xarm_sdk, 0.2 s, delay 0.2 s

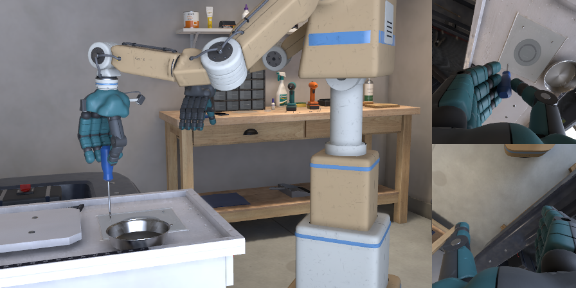R 661 -242 187, 0 0 -100, 0 100 0, 156, tips 0 -96 181, 43 93 184, 14 93 184, -14 93 184, -43 93 184. L 540 504 185, 7 -2 -100, -93 37 -7, 19, tips 0 28 180, 43 -17 183, 14 -17 183, -14 -17 183, -43 -17 183. Camera -326 1503 415, 46 -87 -16, -89 -47 -2
right.set_servo_cartesian([661.4, -241.5, 187.2, -179.9, -0.2, -180.0])
right.set_gripper_position(850)
right.move_thumb(0.0, -95.8, 180.6)
right.move_index(42.7, 92.8, 183.7)
right.move_middle(14.2, 92.8, 183.7)
right.move_ring(-14.2, 92.8, 183.7)
right.move_little(-42.7, 92.8, 183.7)
left.set_servo_cartesian([539.6, 504.0, 185.0, -175.7, 0.5, -111.8])
left.set_gripper_position(105)
left.move_thumb(0.0, 27.7, 179.6)
left.move_index(42.7, -17.4, 183.0)
left.move_middle(14.2, -17.4, 183.0)
left.move_ring(-14.2, -17.5, 183.0)
left.move_little(-42.7, -17.4, 183.0)

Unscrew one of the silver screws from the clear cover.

right.set_servo_cartesian([661.3, -241.6, 187.2, -179.8, -0.2, -180.0])
left.set_servo_cartesian([534.2, 504.5, 184.6, -175.5, 0.5, -163.0])
left.set_gripper_position(25)
left.move_thumb(0.0, 8.2, 173.3)
left.move_index(42.7, -8.5, 180.0)
left.move_middle(14.2, -4.7, 178.0)
left.move_ring(-14.2, -4.8, 178.1)
left.move_little(-42.7, -8.9, 180.2)
